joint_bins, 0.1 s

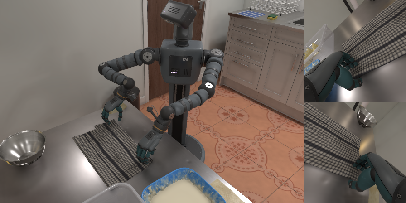R joints 15 73 -27 135 34 -104 101, 349 -338 28, 0 -1 -100, 55 -83 0, 44, tips 15 17 124, 21 76 125, 4 77 125, -12 77 122, -28 79 109. L joints 77 -6 -78 41 69 -52 3, 580 -119 28, 0 0 -100, -73 69 0, 44, tips 15 -17 124, 21 -76 125, 4 -77 125, -12 -77 122, -28 -79 109. Torso joints 560. Camera 1356 23 832, -83 -12 -55, -14 99 -1

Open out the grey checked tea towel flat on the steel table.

128 128 128 128 128 128 128 119 128 128 128 128 128 128 128 128 128 128 128 128 128 128 128 128 128 128 129 128 128 129 118 128 128 128 128 128 128 128 128 128 128 128 128 128 128 128 128
